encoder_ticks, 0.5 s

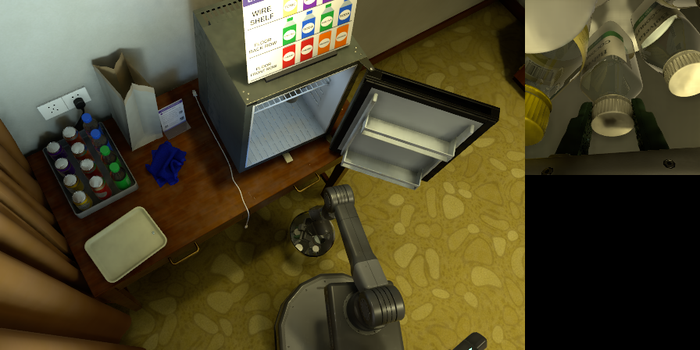R joints -9 110 53 76 21 -136, 498 135 164, 12 37 -92, -95 31 0, 37. Torso joints 270. Base. Camera -70 536 2343, 38 -10 -92, -6 -99 9
1942,3303,2655,2916,2289,499,37,270,0,0,2048

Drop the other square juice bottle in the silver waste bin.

1941,3312,2642,2910,2288,507,32,270,0,0,2048
